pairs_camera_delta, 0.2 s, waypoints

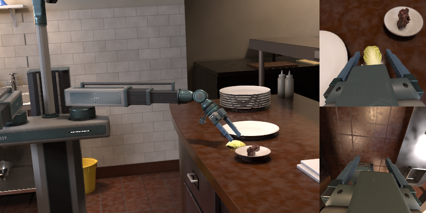R -609 355 1474, 5 98 21, -99 8 -13, 80. L 338 134 1971, 62 76 -22, -53 20 -82, 80. Camera 1521, -5 -98 -21

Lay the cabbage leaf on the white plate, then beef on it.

R: position x=+0 y=+0 z=+0 rotation rx=-0.1 ry=+0.0 rz=+0.0 | L: position x=+0 y=+13 z=+5 rotation rx=+2.7 ry=-1.6 rz=+4.3
